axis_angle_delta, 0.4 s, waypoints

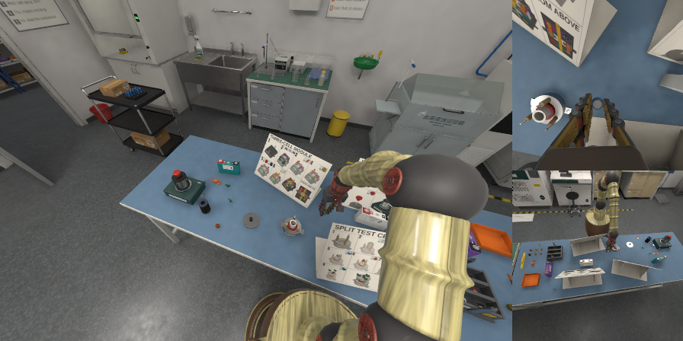R 549 -40 123, 1 -1 -100, 18 -98 1, 22. Base. Camera 54 209 918, 65 15 -75, 22 -97 0

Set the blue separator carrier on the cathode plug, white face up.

position: -3.6 9.4 3.6; rotation: 0.94 0.33 -0.10 0.4; gripper: 1.2
base: 0.0 0.0 0.0
